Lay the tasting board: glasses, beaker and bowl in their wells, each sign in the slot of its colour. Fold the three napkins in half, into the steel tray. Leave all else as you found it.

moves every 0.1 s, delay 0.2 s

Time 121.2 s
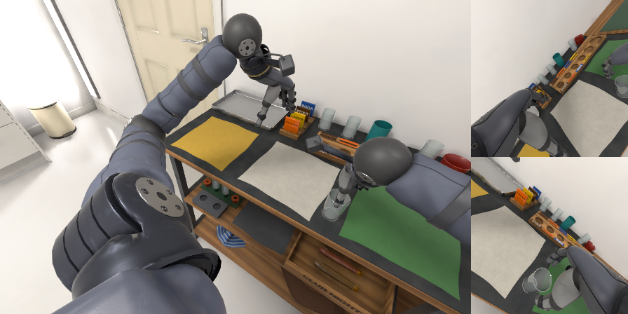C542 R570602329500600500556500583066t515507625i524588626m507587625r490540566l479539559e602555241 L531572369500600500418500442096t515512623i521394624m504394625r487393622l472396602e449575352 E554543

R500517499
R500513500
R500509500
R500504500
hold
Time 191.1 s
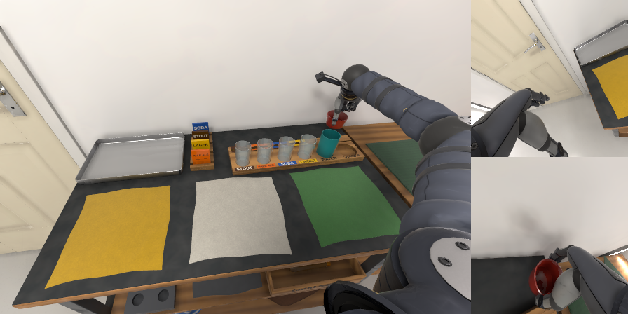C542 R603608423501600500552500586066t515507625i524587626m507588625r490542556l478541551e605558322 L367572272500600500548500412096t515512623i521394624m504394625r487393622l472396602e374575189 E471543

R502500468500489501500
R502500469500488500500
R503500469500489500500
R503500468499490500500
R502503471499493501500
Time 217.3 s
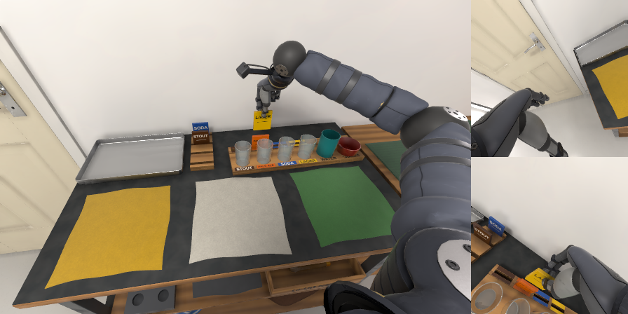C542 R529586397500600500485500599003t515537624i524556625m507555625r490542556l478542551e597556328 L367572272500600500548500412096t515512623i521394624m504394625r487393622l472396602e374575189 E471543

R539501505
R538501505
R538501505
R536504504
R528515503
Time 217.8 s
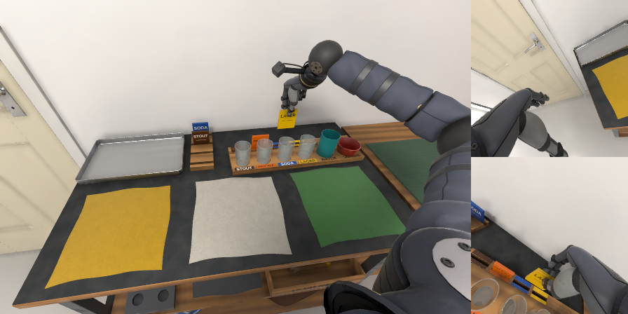C542 R550587399500600500485500599003t515537624i524556625m507555625r490542556l478542551e608555318 L367572272500600500548500412096t515512623i521394624m504394625r487393622l472396602e374575189 E471543

R519526503
R510531502
R503529500
R500522499
R499515499
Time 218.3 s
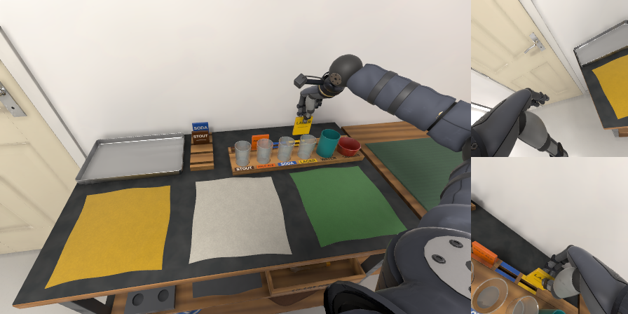C542 R563596401500600500485500599003t515537624i524556625m507555625r490542556l478542551e614555312 L367572272500600500548500412096t515512623i521394624m504394625r487393622l472396602e374575189 E471543

R500508500
hold
hold
R500499500500499500500
hold
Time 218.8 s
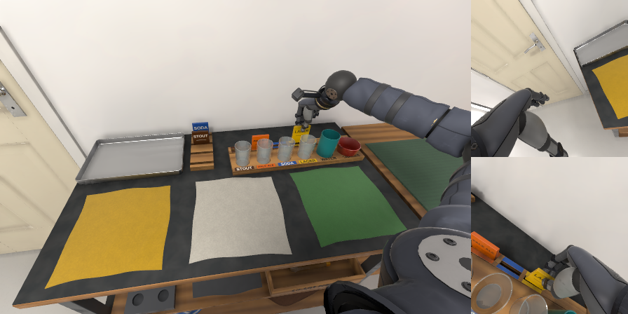C542 R563604401500600500485500599003t515537624i524556625m507555625r490542556l478542551e614556312 L367572272500600500548500412096t515512623i521394624m504394625r487393622l472396602e374575189 E471543

hold
hold
R499500499501500500500
R499502498503500500500
R500504498
R500504500501500500500
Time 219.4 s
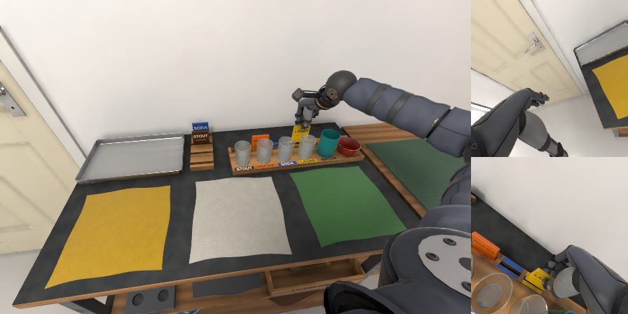C542 R563604401500600501484499599003t515537624i524556625m507555625r490542556l478542551e615556312 L367572272500600500548500412096t515512623i521394624m504394625r487393622l472396602e374575189 E471543

R500504500t502515495i499493498m498491496r500501500
R500504500
R500504500
R500504500
R500506499t502516494m500493496
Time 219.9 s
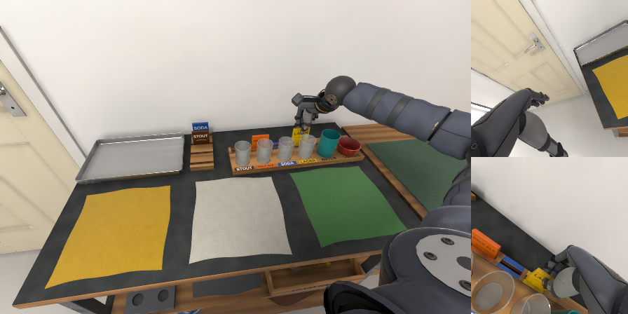C542 R563606401500600503485497599003t515537624i525556626m506555625r490543556l478542551e615556311 L367572272500600500548500412096t515512623i521394624m504394625r487393622l472396602e374575189 E471543

R500500500
hold
hold
hold
hold
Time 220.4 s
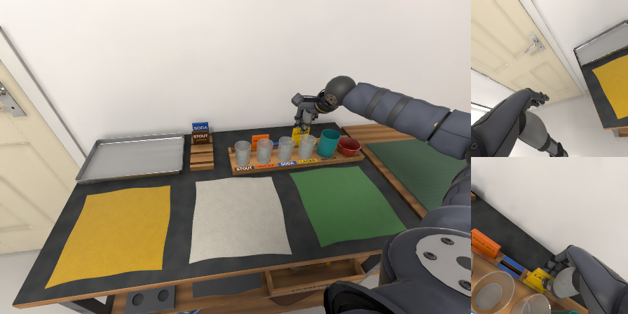C542 R563606401500600503485497599003t515538624i525556626m506555625r490543556l478542551e615556311 L367572272500600500548500412096t515512623i521394624m504394625r487393622l472396602e374574189 E471543

hold
hold
R500499500
R500497500
R499497500500499500500
R498499500500498500500
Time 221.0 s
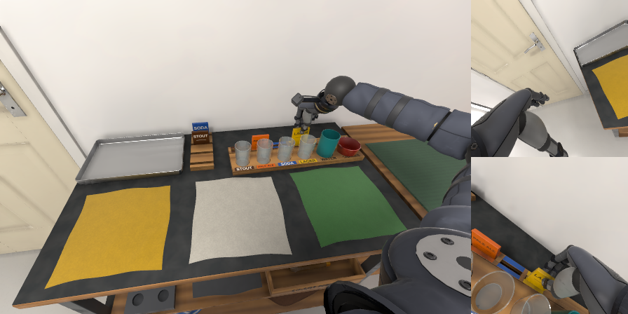C542 R563606401500600503485497599003t515538624i525556626m506555625r490543556l478542551e615556311 L367572272500600500548500412096t515512623i521394624m504394625r487393622l472396602e374575189 E471543

R499501500
R500503500
R500503500
R500503500
R500504500
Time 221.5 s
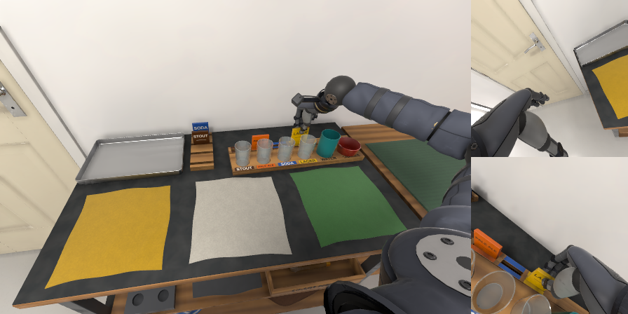C542 R562606401500600503483497598003t515538624i525556626m506555625r490543556l478542551e615556311 L367572272500600500548500412096t515512623i521394624m504394625r487393622l472396602e374575189 E471543

R500504500
R500504500
R500504500
R500504500t501515495i498492497m500493497
R500504500
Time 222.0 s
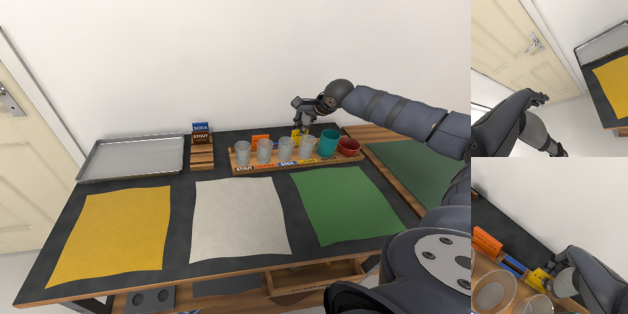C542 R562608401500600503483497598003t515538624i525556626m506555625r490543556l478542551e615557311 L367572272500600500548500412096t515512623i521394624m504394625r487393622l472396602e374575189 E471543

R500504500
R500504500
hold
R499504499
hold
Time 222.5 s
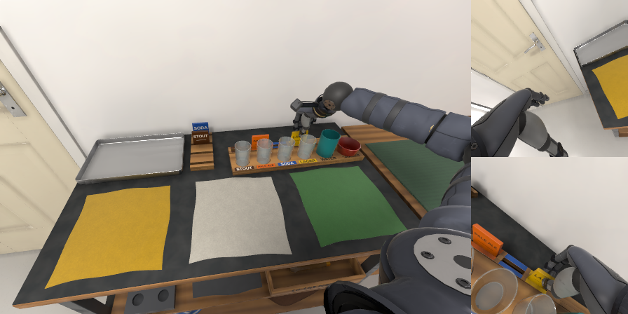C542 R562610401500600503483497598003t515537624i525555625m507556625r490543556l478542551e615557311 L367572272500600500548500412096t515512623i521394624m504394625r487393622l472396602e374575189 E471543

R500500500
hold
hold
hold
hold
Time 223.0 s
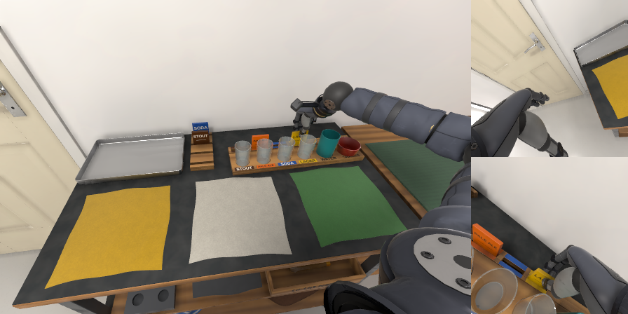C542 R562610401500600503483497598003t515537624i525555625m507556625r490543556l478542551e615557311 L367572272500600500548500412096t515512623i521394624m504394625r487393622l472396602e374575189 E471543

hold
R499501500t501511497i498495498m499494498
Rt500503499i499498499m500498499
Rt500499500i500501500m500501500
Rt500498500i501502500m500503500
Rt500497500i501504500m500504500
Rt501496500i500506500m500505500
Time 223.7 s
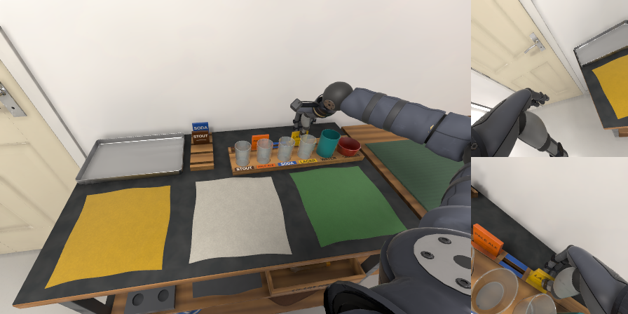C542 R562610401500600503483497598006t514535625i524556625m506556625r490543556l478542551e615557311 L367572272500600500548500412096t515512623i521394624m504394625r487393622l472396602e374575189 E471543

Rm500504500r500498504l500500503
Ri499503500r500499504l501498505
Rt500499500r500498507l501498506
Rl500499503
Rr500499505l500500502
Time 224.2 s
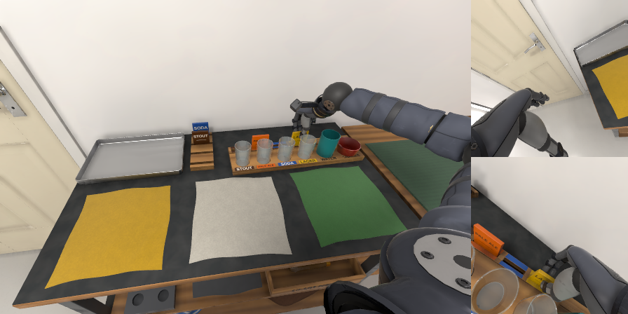C542 R562610401500600503483497598016t515531624i524562625m506562625r490542560l479541555e615557311 L367572272500600500548500412096t515512623i521394624m504394625r487393622l472396602e374575189 E471543

Rr500500502l500500502
Rr500500502
hold
Rl500499501
R500498499
R500494499
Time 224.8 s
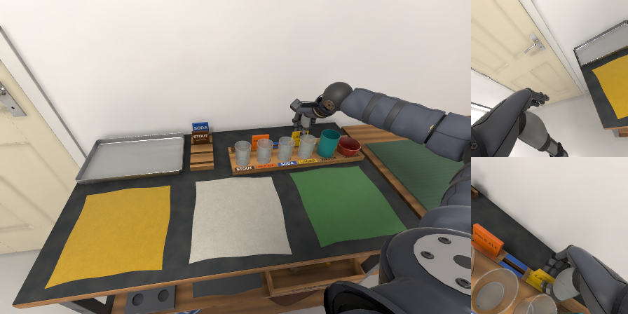C542 R562610401500600503483497598016t515531624i524562625m506562625r490540566l478540559e615557311 L367572272500600500548500412096t515512623i521394624m504394625r487393622l472396602e374574189 E471543

R500488500
R500481500
R498476500
R492474500
R484477500t500498500i500502500m500502500
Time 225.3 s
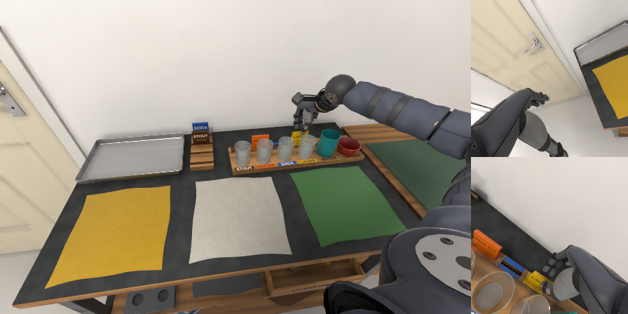C542 R562604401500600503483497598016t515531624i524562625m506562625r490540566l478539559e615556311 L367572272500600500548500412096t515512623i521394624m504394625r487393622l472396602e374575189 E471543

R475485500
R468495501
R465500501500501500500
R465501501
R466500500500501500500
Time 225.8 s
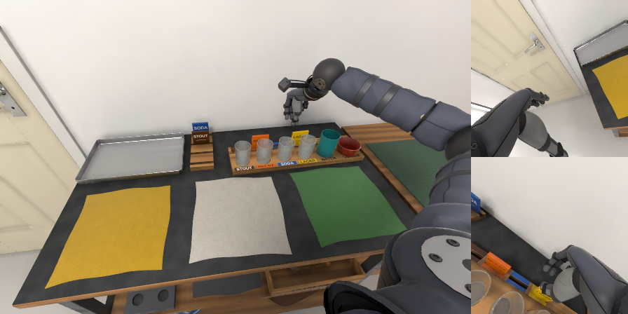C542 R550596401500600503483497599020t515529624i524564625m506564625r490540566l478539559e610557316 L367572272500600500548500412096t515512623i521394624m504394625r487393622l472396602e374575189 E471543

R466500500
R466501500499501500500
R466501500e476503517
R466500501e476501516
R466500501500501500500e475502515
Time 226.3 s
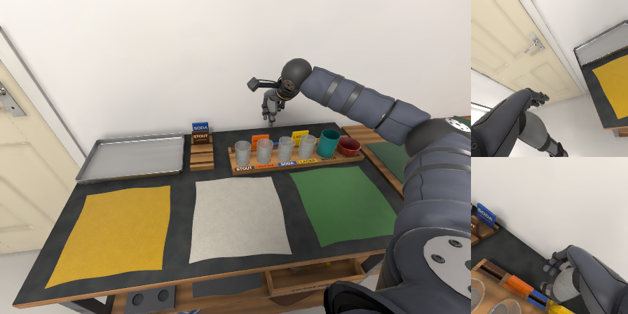C542 R531596401500600502485498599020t515529625i524564625m506564625r490540566l478539559e599561326 L367572272500600500548500412096t515512623i521394624m504394625r487393622l472396602e374574189 E471543

R466501500e474504514
R465500500500501500500e474501513
R465500500e471503513
R466500500500501500500e472503511
R466501500499501500500e471502510
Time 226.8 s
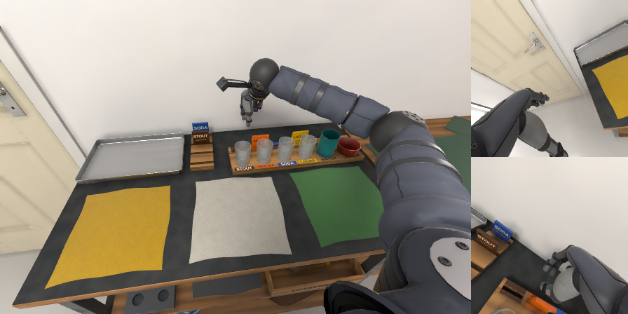C542 R513596402500600501487499599020t515529625i524564625m506564625r490540566l478539559e586562334 L367572272500600500548500412096t515512623i521394624m504394625r487393622l472396602e374574189 E471543

R466500500e471500509
R466500500
R466501500500501500500
R466501501
R465500501
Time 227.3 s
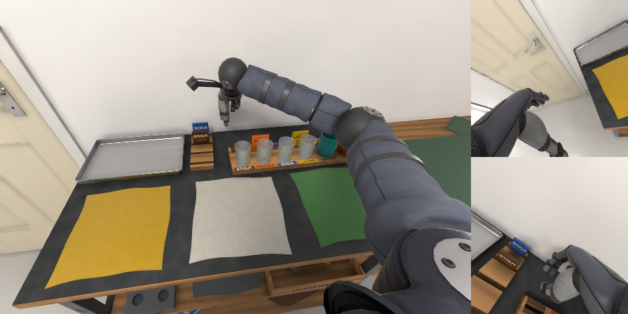C542 R494597402500600500488500599020t515529625i524564625m506564625r490540566l478539559e569563339 L367572272500600500548500412096t515512623i521394624m504394625r487393622l472396602e374574189 E471543

R466500500
R468503499
R474511500
R481520501
R490525500e493509498
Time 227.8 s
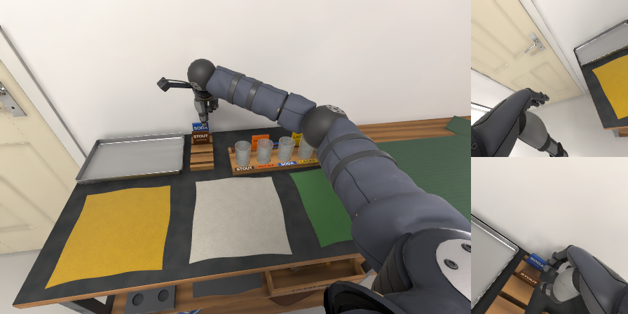C542 R476598402500600500488500599020t515529625i524564625m506564625r490540566l478539559e552563342 L367572272500600500548500412096t515512623i521394624m504394625r487393622l472396602e374574189 E471543

R498525500e499508499
R501519500
R501513500
R500506500
hold
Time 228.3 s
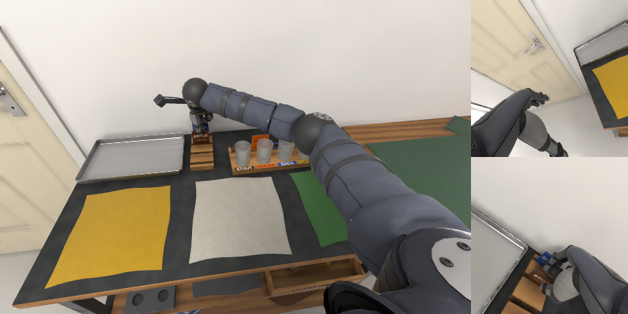C542 R472609402500600500488500599020t515529625i524564625m506564625r490540566l478539559e547567341 L367572272500600500548500412096t515512623i521394624m504394625r487393622l472396602e374574189 E471543

hold
R500500499t500502500i500499500m500499500
Rt500506500i500495500m500495500
hold
Rt500505500i500495500m500495500
Rt500505500i500495500m500495500
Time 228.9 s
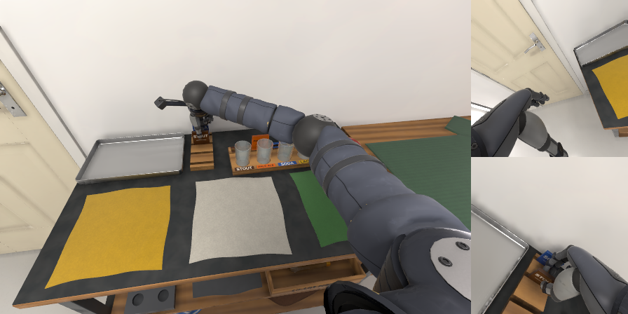C542 R472610402500600500488500599014t515533625i524562625m506561626r490540566l478539559e547568341 L367572272500600500548500412096t515512623i521394624m504394625r487393622l472396602e374574189 E471543

Rt500505500i500495500m500495500
Rt500505500i500494500m500494500
Rt500504498i499498499m500498498
Rt501511496i498496498m499496497r500500498l501500499
Rt502518493i498494497m499494496r500500497l501500497
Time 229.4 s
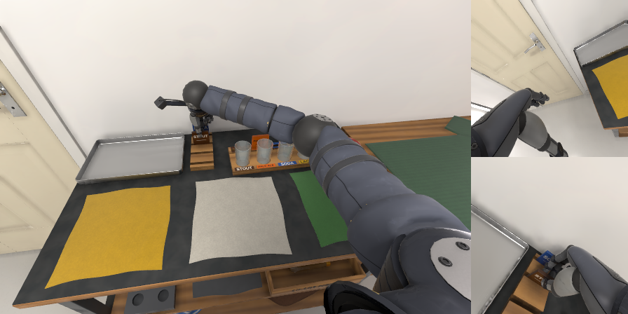C542 R472610402500600500488500599005t515536626i525556626m507556626r490540566l478539559e547568341 L367572272500600500548500412096t515512623i521394624m504394625r487393622l472396602e374574189 E471543

Rt502518493i498492497m499492496
Rr500500497
Rr500500497l501500498
Ri499491497l501501498
Rr500500497l500501498
Rl500500498
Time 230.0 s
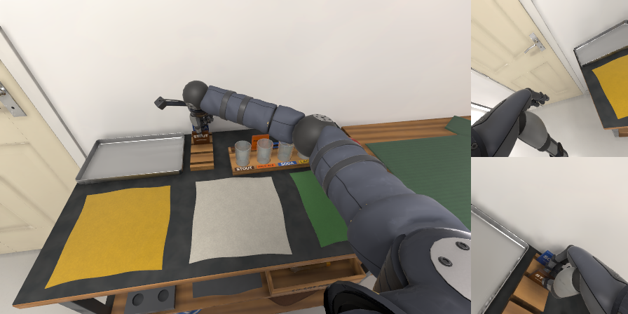C542 R472610402500600500488500599003t515538624i523556625m506556625r490540562l479539556e547568341 L367572272500600500548500412096t515512623i521394624m504394625r487393622l472396602e374574189 E471543

Rr500500497l500500498
hold
R500498500
R500496500r499501499l500501499
R500493500
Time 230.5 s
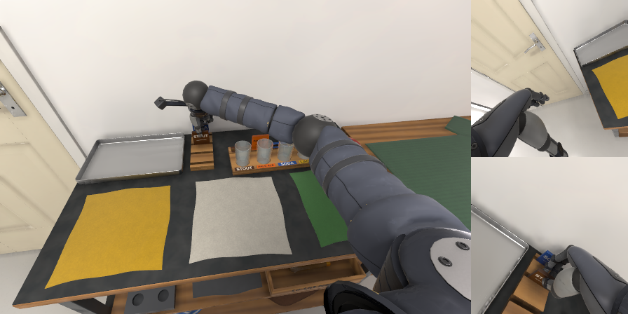C542 R472610402500600500488500599003t515538624i524556626m506556625r491540558l479540553e547568341 L367572272500600500548500412096t515512623i521394624m504394625r487393622l472396602e374574189 E471543

R500490500
R500488500r500501499l500501499
R500487500
R500479500
R500467500r500502499
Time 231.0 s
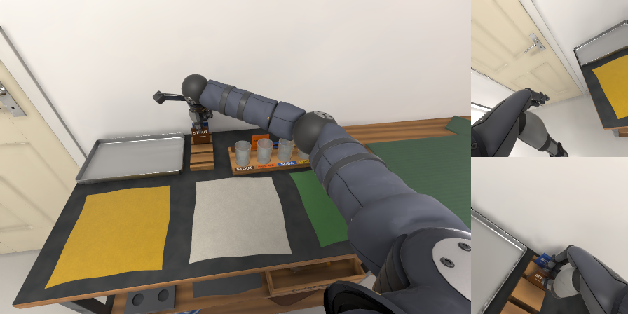C542 R472606402500600500488500599003t515538624i524556626m506556625r490541557l478541551e547566341 L367572272500600500548500412096t515512623i521394624m504394625r487393622l472396602e374574189 E471543

R502461499500499500500
R506462498
R516471496500499500500e515485502
R528484493500499500500
R536495491500499500500
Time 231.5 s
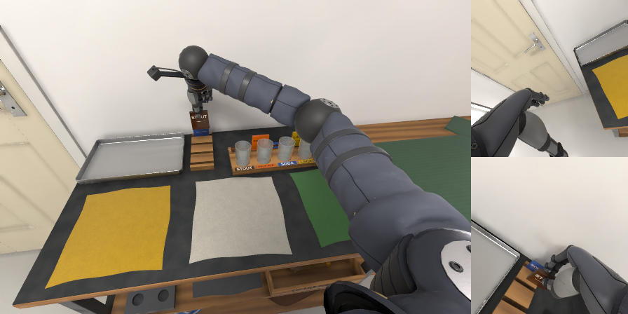C542 R474588402500600500487500599003t515538624i524556626m506556625r490543556l478542551e547559342 L367572272500600500548500412096t515512623i521394624m504394625r487393622l472396602e374574189 E471543

R538500491
R537501491499499500500
R536501490
R536503490500499500500
R536506491
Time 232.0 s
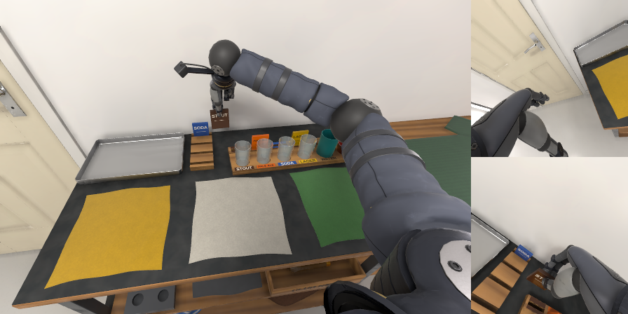C542 R493586397500600500485500599003t515538624i524556626m506556625r490543556l478542551e566559340 L367572272500600500548500412096t515512623i521394624m504394625r487393622l472396602e374574189 E471543

R529514493
R518526495
R508532498e512508494
R503531499
R501525500t501516494i497491496
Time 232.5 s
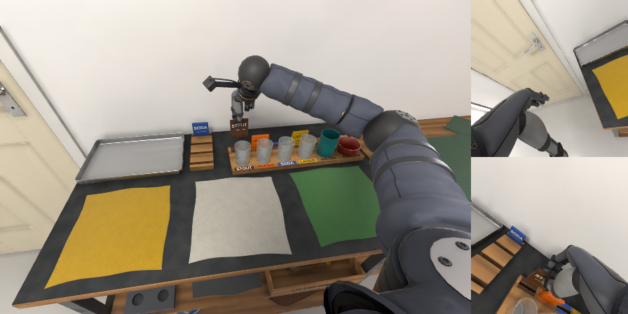C542 R507594393500600500485500599003t515538624i524556626m506556625r490543556l478542551e583562335 L367572272500600500548500412096t515512623i521394624m504394625r487393622l472396602e374574189 E471543

R500518500
R500510500
hold
hold
hold
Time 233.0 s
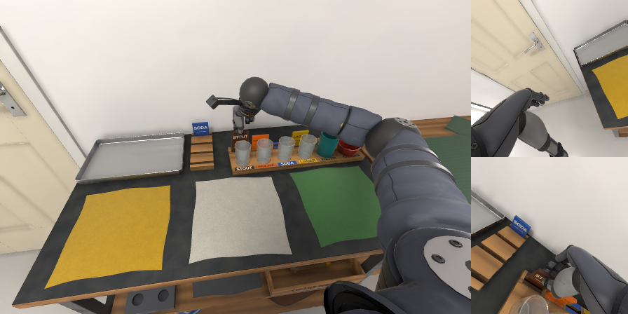C542 R508605393500600500485500599003t514538624i523556625m506556625r490543556l478542551e585566334 L367572272500600500548500412096t515512623i521394624m504394625r487393622l472396602e374574189 E471543

R500500500
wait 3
R499500498501499500500
R498500497
R499502498
R499503500
R500504500
R500504500
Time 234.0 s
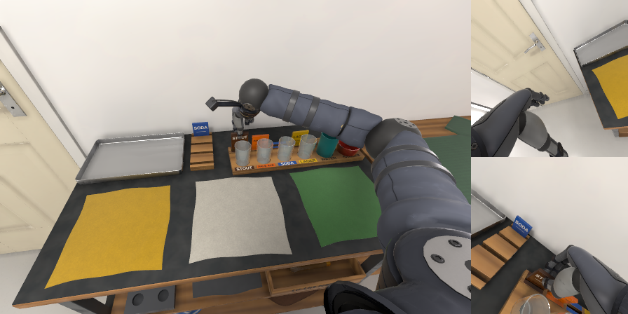C542 R507605392500600501484499599003t514538624i523556625m506556625r490543556l478542551e585566333 L367572272500600500548500412096t515512623i521394624m504394625r487393622l472396602e374574189 E471543

R500504500
R500503500
R500504500
R500504500
R500504500
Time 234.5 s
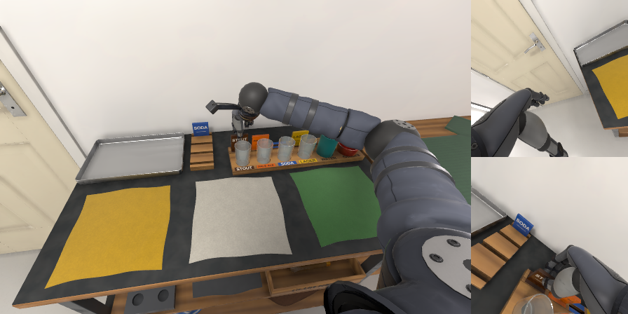C542 R507607392500600501484499599003t514538624i523556625m506556625r490543556l478542551e585567333 L367572272500600500548500412096t515512623i521394624m504394625r487393622l472396602e374574189 E471543

R500504500
R500504499
R500504499
R501504500
R501503500
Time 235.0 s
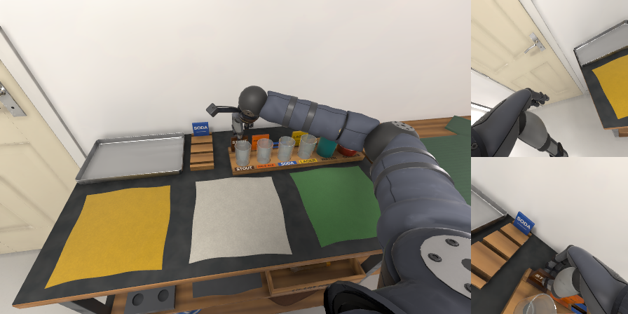C542 R507609392500600501484499599003t514538624i523556625m506556625r490543556l478542551e585568333 L367572272500600500548500412096t515512623i521394624m504394625r487393622l472396602e374574189 E471543

hold
hold
Rt501515495
Rt501507498i500496499m500496499
Rt500499500i500501500m500501500
Rt500499500i500502500m500502500
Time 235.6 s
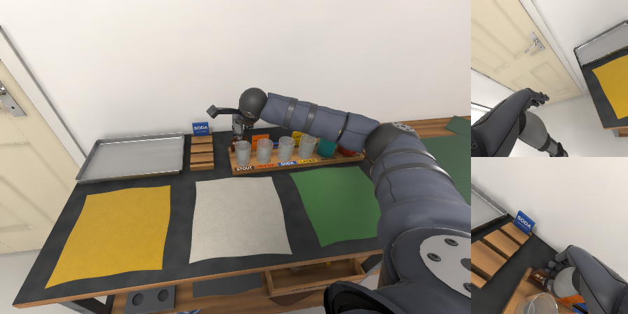C542 R507610392500600501484499599003t514538624i523556625m506556625r490543556l478542551e585568333 L367572272500600500548500412096t515512623i521394624m504394625r487393622l472396602e374574189 E471543

Rt500498500i499503500m500503500
Rt500497500i500504500m500504500
Rt500496500
Rr500499502l500499501
Ri500501500m500501500r500497503
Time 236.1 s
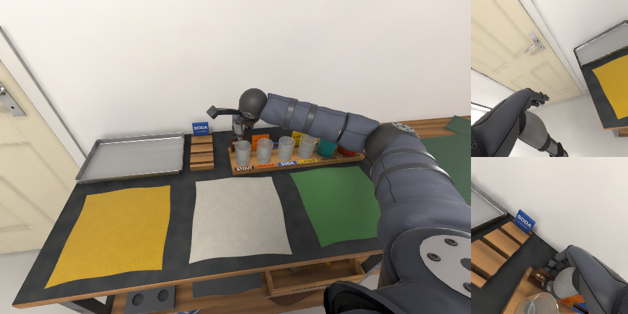C542 R507611392500600501484499599009t514535624i523559625m506559625r490543556l478542551e585568333 L367572272500600500548500412096t515512623i521394624m504394625r487393622l472396602e374574189 E471543

Rt501499500m500501500r500497503l500499501
R500500500r500498503l500500501
Rr500500502l500500502
hold
Rr500501501
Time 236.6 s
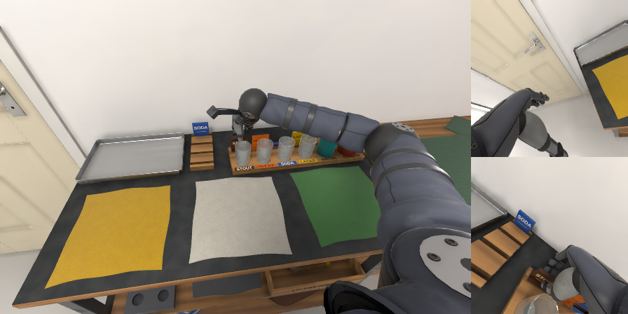C542 R507611392500600501484499599015t515532624i523561625m506562625r490540559l478541552e585568333 L367572272500600500548500412096t515512623i521394624m504394625r487393622l472396602e374574189 E471543

Rr500501501l501500502
R500500500
R500497500
R500492500t500499500l500499501
R500485500r500500501
R500479500i501501500r500500502l500499502
R497475501501500500500l501499503
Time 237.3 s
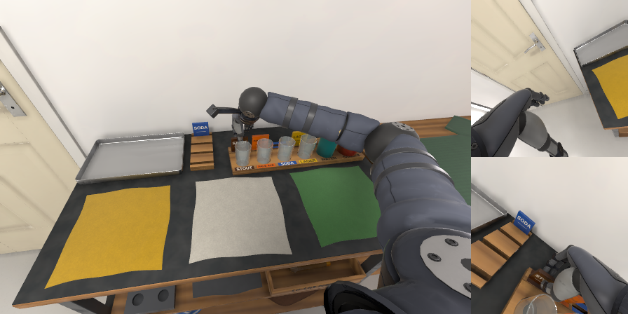C542 R507609392500600501484499599015t515532624i523561625m506562625r490541561l479541556e585568333 L367572272500600500548500412096t515512623i521394624m504394625r487393622l472396602e374574189 E471543

R491473504502501500500t500499500m500501500r500500502
R483480509502501500500t500498500i500502500m500502500r500500502l500500502e481492509
R476491513502501500500l500500501e475496510
R472499515503501500500r500499502e473500509
R471502516503501501500e470500509
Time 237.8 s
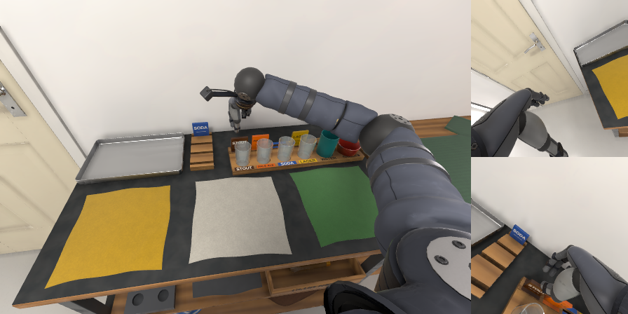C542 R503597394500600503485497599017t515531624i524563625m506563625r490541564l479539559e580564336 L367572272500600500548500412096t515512623i521394624m504394625r487393622l472396602e374574189 E471543

R471502516503501501500e468501508
R471501516503502500500
R471501515503501500500
R471501515503501501500
R472502516
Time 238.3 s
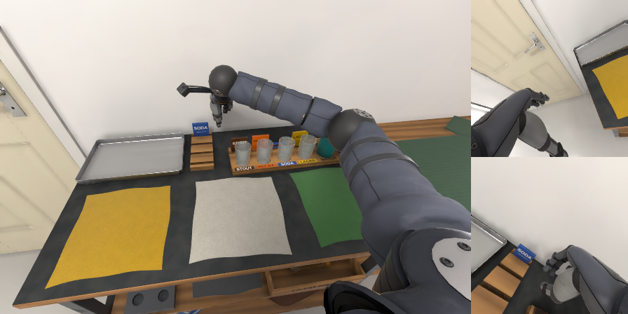C542 R488598403499600508487492599020t515530624i524564625m506564625r490540566l479539559e564564340 L367572272500600500548500412096t515512623i521394624m504394625r487393622l472396602e374575189 E471543

R472503516
R477508514
R485515511
R493517507
R498514504
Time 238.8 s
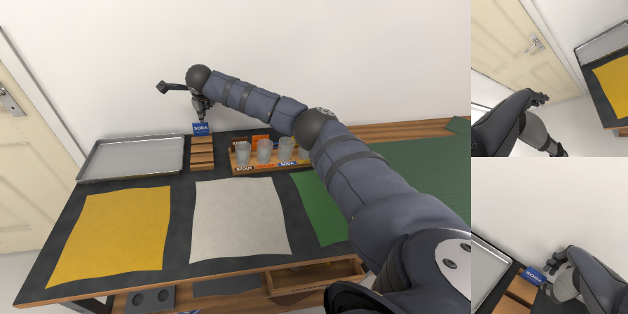C542 R473600412499599510488490599020t515530624i524564625m506564625r490540566l479539559e546564341 L367572272500600500548500412096t515512623i521394624m504394625r487393622l472396602e374575189 E471543

R500509502
hold
hold
hold
hold
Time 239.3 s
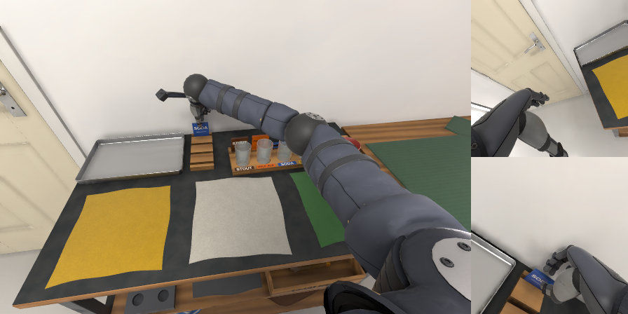C542 R471606414499599510488490599020t515530624i524564625m506564625r490540566l479539559e543567340 L367572272500600500548500412096t515512623i521394624m504394625r487393622l472396602e374574189 E471543

R500503501
R500506501
R500507500
R500506500
R500506500
R500507500
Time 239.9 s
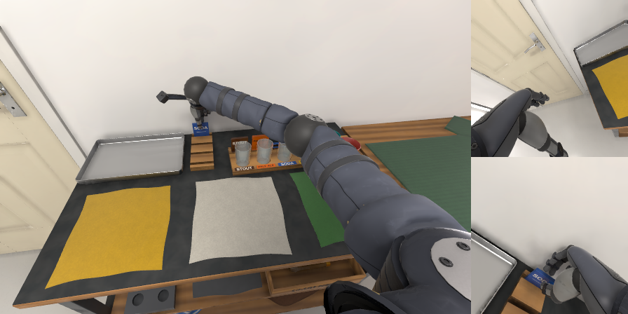C542 R471608414499599510488489599020t515530624i524564625m506564625r490540566l479539559e543568340 L367572272500600500548500412096t515512623i521394624m504394625r487393622l472396602e374575189 E471543

hold
hold
hold
Rt500505500i500495500m500495500
hold
Rt500505500i500495500m500495500
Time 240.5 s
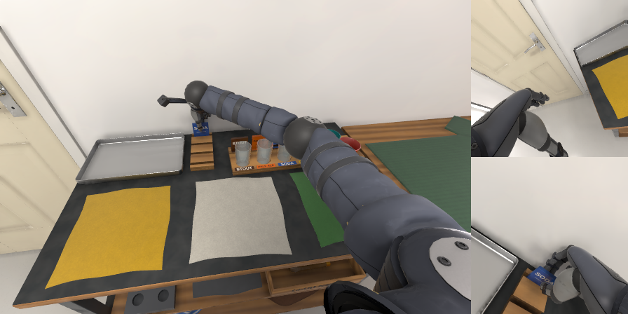C542 R471610414499599510488489599020t515530624i524564625m506564625r490540566l479539559e542569340 L367572272500600500548500412096t515512623i521394624m504394625r487393622l472396602e374575189 E471543

Rt500504500i500495500m500495500
Rt500504500i500495500m500495500
Rt500504500i500495500m500495500
Rt500501500i500497500m500499500
Rt501507497i499497498m500497498r500500499
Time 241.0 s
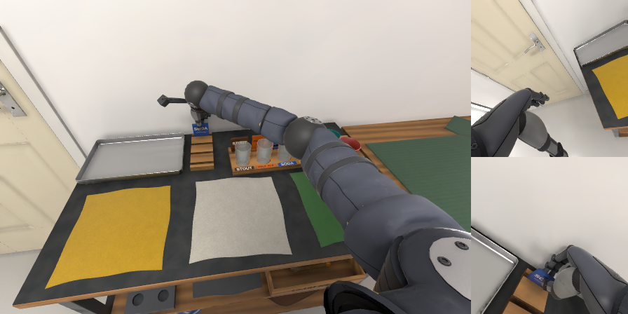C542 R471610414499599510488489599006t515536625i524557626m506557626r490540566l479539559e542569340 L367572272500600500548500412096t515512623i521394624m504394625r487393622l472396602e374575189 E471543

Rt502514494i498495497m500495496r500500497l500500498
Rt502519493i498493497m500492496l501500497
Rt502517494r500500497
Ri499492497r500500497l501501497
Rt501515495m499492496
